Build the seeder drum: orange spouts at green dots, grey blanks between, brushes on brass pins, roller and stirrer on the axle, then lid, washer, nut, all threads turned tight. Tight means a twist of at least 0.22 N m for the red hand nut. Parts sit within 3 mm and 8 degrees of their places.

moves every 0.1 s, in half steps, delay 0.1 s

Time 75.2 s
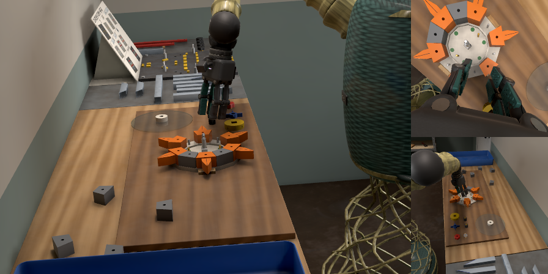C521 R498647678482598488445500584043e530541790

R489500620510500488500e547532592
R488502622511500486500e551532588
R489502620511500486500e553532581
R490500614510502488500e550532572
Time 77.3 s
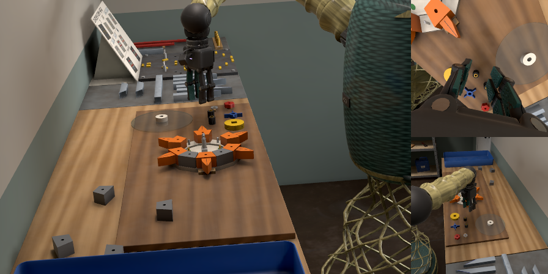C521 R489647711500600500436500577043e537556816

B500500568
B500500574
B500500578
R501500496 B500500580
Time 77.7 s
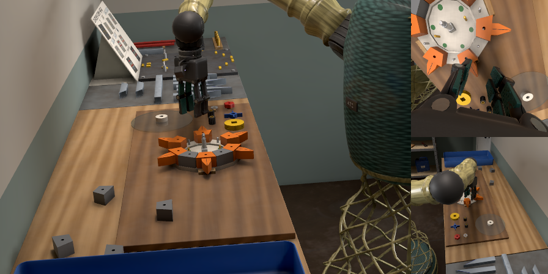C521 R485647680500600500422500563043e511556793

B500500581
B500500582
B500500580
B500500578
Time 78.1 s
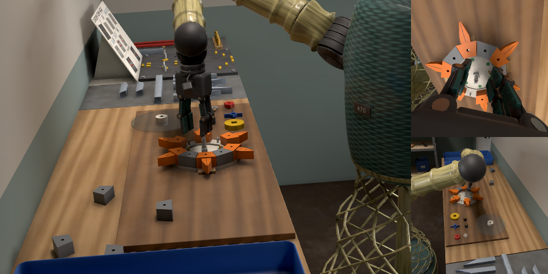C521 R489648643500600500409500542043e487556758

B500500573
R502498502 B500500569
B500500561
B500500554
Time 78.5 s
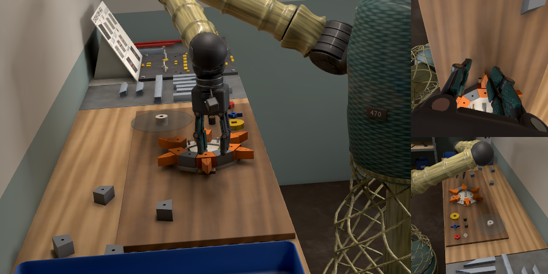C521 R500647610500600500402500521043e473556723

B500500546
B500500538
R500500502 B500500529
B500500518
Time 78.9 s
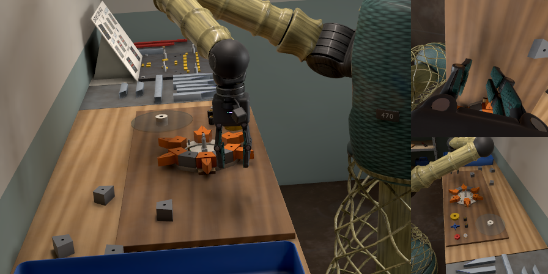C521 R511647591500600500400500507043e468556698

B500500508
R499498504
R500500502
R500500500
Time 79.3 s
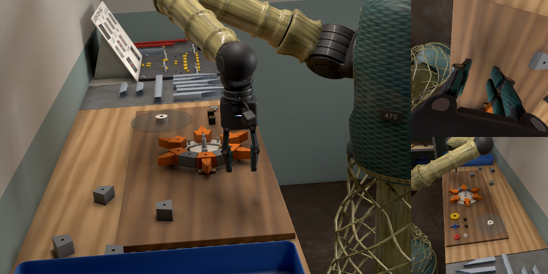C521 R514647587500600500400500504043e467556693

hold
hold
R492498497
R481498493502498500500
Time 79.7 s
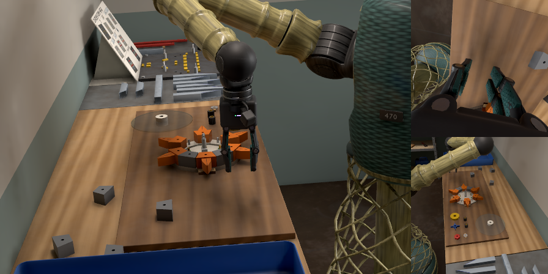C521 R513647587500600500400500504043e467556693

R462498485506494501500
R443500478508492499509
R422500470508488499500e493514481
R405502463510486500500e493516472
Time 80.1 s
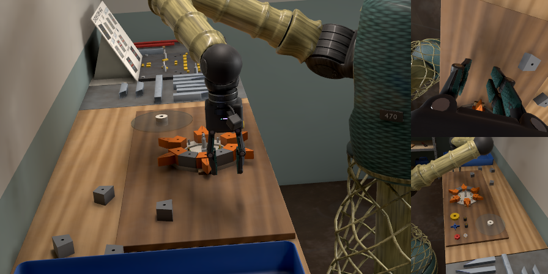C521 R504647584500600504400500499050e467557692

R393506461512486502500e497512461
R390510458513486504500e498514453
R390512456513484504500e497516447
R388516456511484504500e498518441
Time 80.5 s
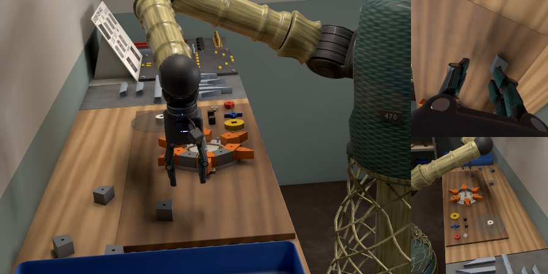C521 R481649575499599513401501488052e466560684

R386518455511484504500e503514438
R388518458511484504500e504518434
R390518458513484506500e506520430
R390518458513484506500e507524424
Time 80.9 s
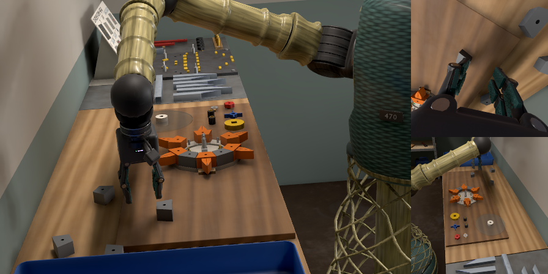C521 R453653564495597523403501475052e466566667

R388520456511484506500e510528423
R388518456511484508500e512532419
R397518461511486508500e514536419
R409518463509486508500e515536426
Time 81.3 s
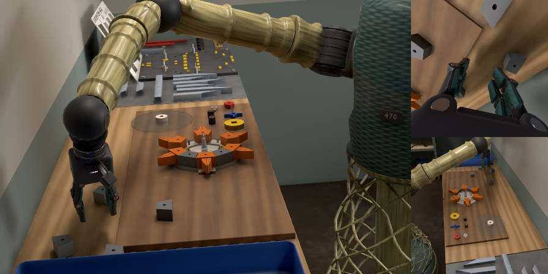C521 R429657555490595531406502465052e469573649

R428516471507488507500e515532440
R447512478505492507500
R470506485503494505500
R485504491
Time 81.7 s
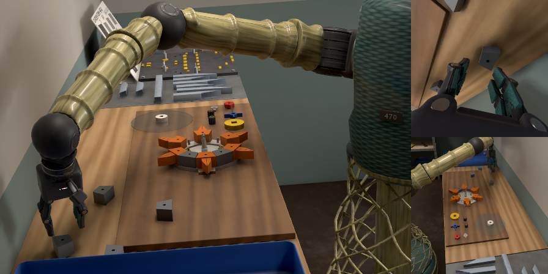C521 R417660550486593534409501459052e471579639

hold
hold
hold
hold
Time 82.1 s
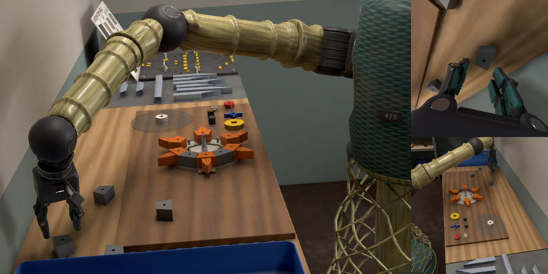C521 R416660550485593534409500458052e471579638

R500498500
R502496498
hold
hold
hold
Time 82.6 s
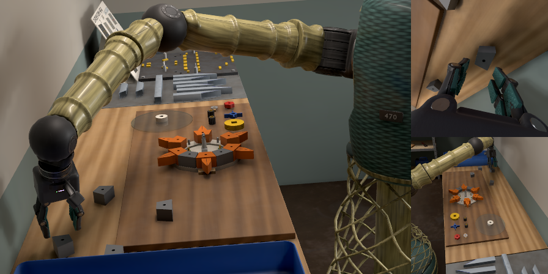C521 R416660550485593534409500458052e472579638

R500500498
R503500496500498500500
R503504494
R503510492500498500500
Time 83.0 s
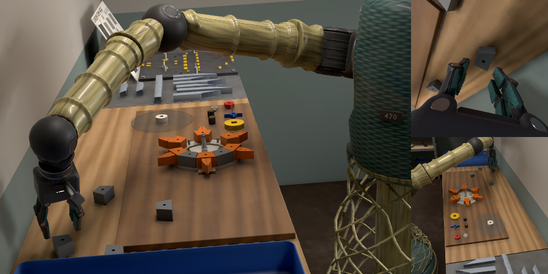C521 R417660549484593534410500457052e472579638

R503520494500498500500
R501526496
R500522500
R502514500
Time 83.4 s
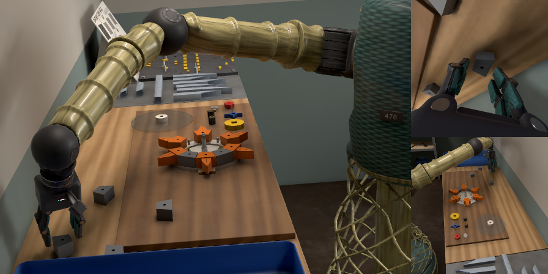C521 R417665548484593534410500457052e472581636

R502506500
hold
R500498500500500500460
R502498500500500500460
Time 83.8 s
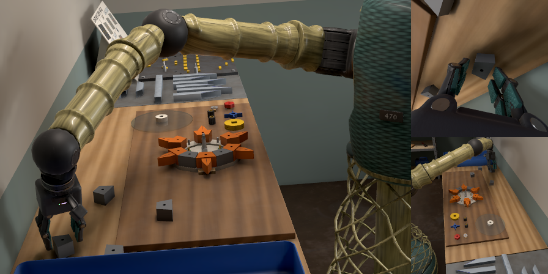C521 R417666548484593534410500457052e472582636

R502500500500500500460
R502500500500500500464
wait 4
R500500498
Re515478486
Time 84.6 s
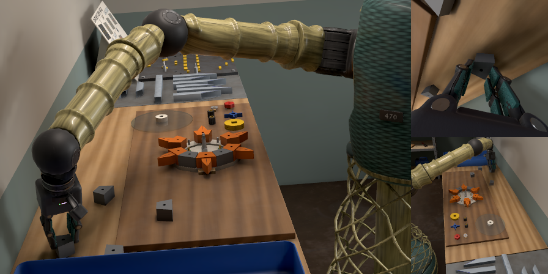C521 R417666548484593534410501457034e472582636

Re524462478
R502500498500498502500e527458476
Re529462475
Re532464469
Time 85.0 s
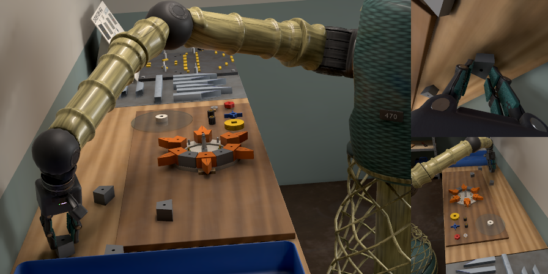C521 R417666548484593534410500456034e476576632

Re532468467
R502500498e534470468
Re537472466
Re537476464
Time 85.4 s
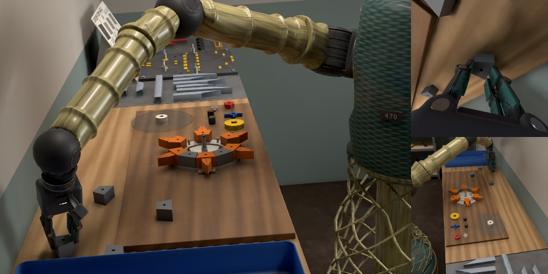C521 R417666548484593534410500456034e483569626

Re537478464
Re539480462
R500500498e540484460
Re542488461
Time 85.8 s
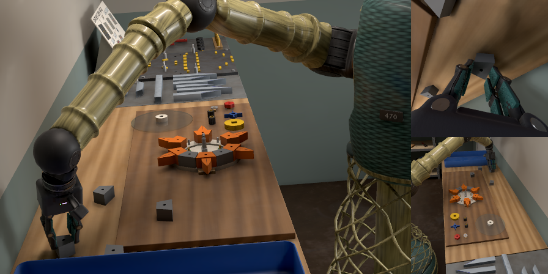C521 R417666549484593534410500456034e491564618

Re542490461
Re541494463
R502500498e541496463
R503500496e542502461
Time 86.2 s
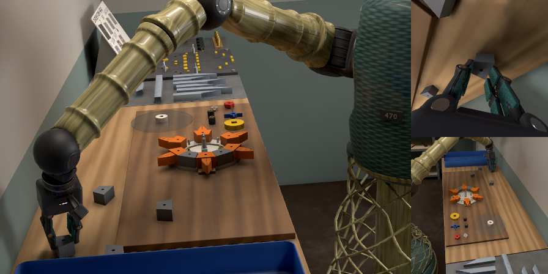C521 R417666548484593534410500456034e499562610

R502500498e542504461
Re539506462
Re539508462
Re537514462
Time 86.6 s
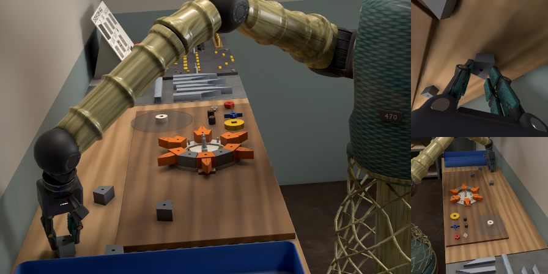C521 R417666548484593534410500457034e508563602

Re537516464
R500492498
R500480500
R501454506
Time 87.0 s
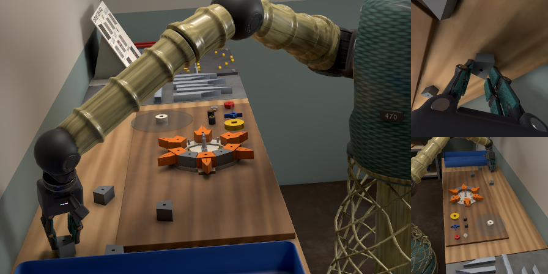C521 R417665548484593534410500457034e515564596

R506432509500502500500
R514424523500508500500
R523430543500514500500
R531450564500520498500
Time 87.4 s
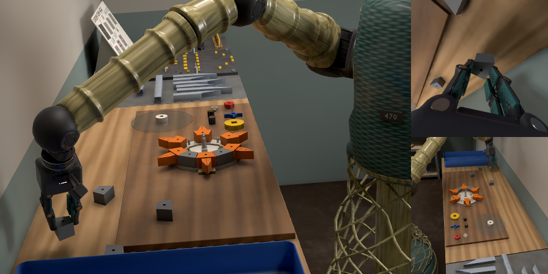C521 R419652552485593534408499460034e519552600

R542470583502526498500
R550488596502532498500
R555496603500536498500
R556498608500536498500e536444525
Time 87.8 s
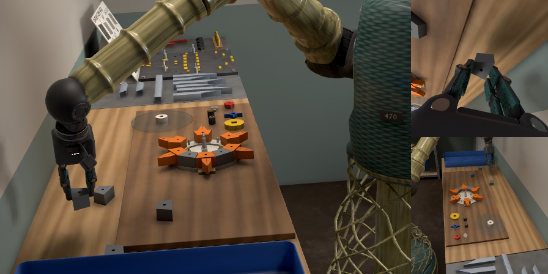C521 R428646570492593536402500479034e526538606

R557498612502536498500
R556498610502536500500
R558500610502538498500
R555500611500538498500e526460527
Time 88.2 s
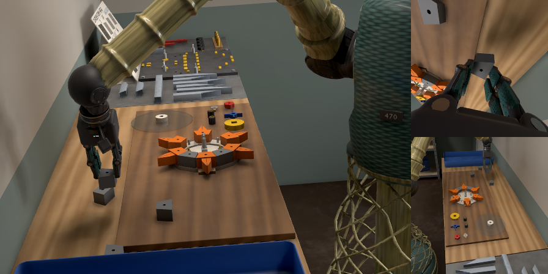C521 R440646594502593537400499506034e534526612

R556500610500536498500
R558500610502536498500
R558500610502536498500
R554500609500536500500e517468531
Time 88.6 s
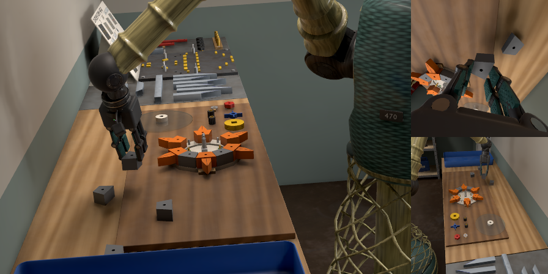C521 R451646615511593535404500529034e538520617

R553500611500536498500e517470529
R556498610502536498500
R556500610502536498500
R558500610502536498500e513482521
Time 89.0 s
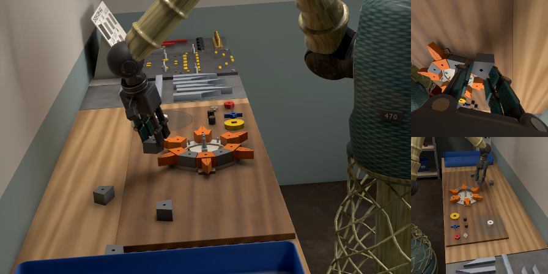C521 R464646641521593531418500557034e541511627

R556498610502536500500e511486516
R553498603502534500500e504484523
R548500594500532500500e495484530
R539508578500526498500
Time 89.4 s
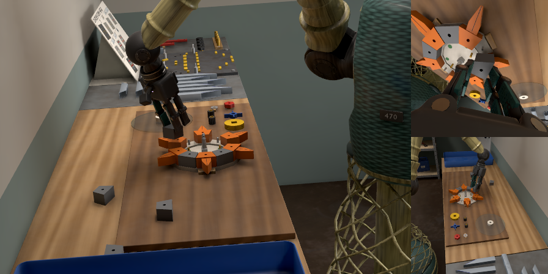C521 R474646661527593525433500574034e543508630

R528516558502518498500
R518516536502512500500
R509514520502506500500
R504508509
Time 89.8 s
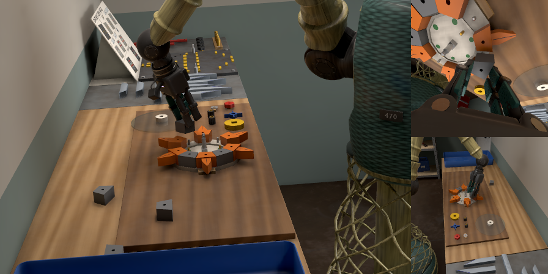C521 R481649674531593520445500583034e540507635

hold
hold
hold
hold
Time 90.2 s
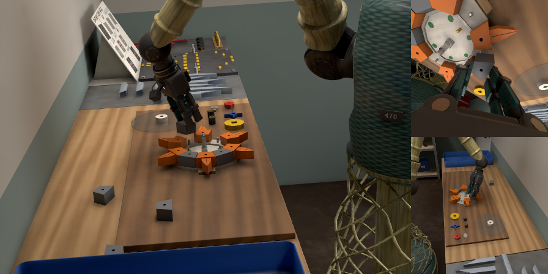C521 R481650675531593521445500584034e539507635

hold
hold
R498500500
hold
hold
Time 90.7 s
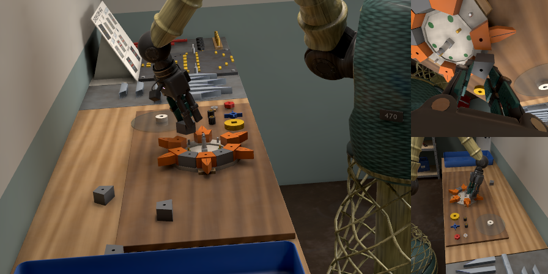C521 R481650675531593521445500584034e539507635

hold
hold
R500500498500502500500
R499502496
R499506496500502498500
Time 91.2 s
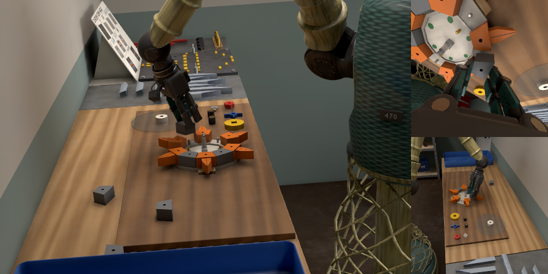C521 R481650675532593520446500584034e539507635

R500510498
R500510498
R502508498
R505508497
